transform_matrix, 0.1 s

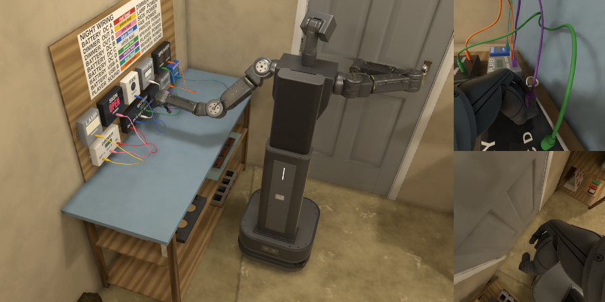R 464 -188 943, 34 62 -71, 21 -78 -59, 12, tips 14 22 91, 14 56 92, 6 37 63, -8 34 56, -18 33 50. L 16 806 839, -2 70 -71, -100 -1 2, 2, tips 16 -28 91, 16 -47 92, 5 -38 53, -8 -36 47, -18 -35 43. Base. Camera -1674 -212 2120, 73 25 -64, 34 -94 3
right matrix: 0.917 0.213 0.336 0.464 -0.046 -0.782 0.621 -0.188 0.395 -0.585 -0.708 0.943; gripper: 0.012; thumb: 0.014 0.022 0.091; index: 0.014 0.056 0.092; middle: 0.006 0.037 0.063; ring: -0.008 0.034 0.056; little: -0.018 0.033 0.050
left matrix: -0.002 -1.000 -0.023 0.016 -0.712 -0.014 0.702 0.806 -0.702 0.018 -0.712 0.839; gripper: 0.002; thumb: 0.016 -0.028 0.091; index: 0.016 -0.047 0.092; middle: 0.005 -0.038 0.053; ring: -0.008 -0.036 0.047; little: -0.018 -0.035 0.043
base: 0.000 0.000 0.000

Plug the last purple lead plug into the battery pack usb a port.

right matrix: 0.917 0.213 0.336 0.464 -0.046 -0.783 0.621 -0.188 0.396 -0.585 -0.708 0.944; index: 0.014 0.057 0.092; middle: 0.005 0.037 0.062; ring: -0.009 0.034 0.056; little: -0.018 0.032 0.050
left matrix: -0.033 -0.998 -0.048 0.016 -0.713 -0.010 0.701 0.810 -0.701 0.057 -0.711 0.839; gripper: 0.000; thumb: 0.019 -0.054 0.072; index: 0.021 -0.023 0.071; ring: -0.009 -0.036 0.047
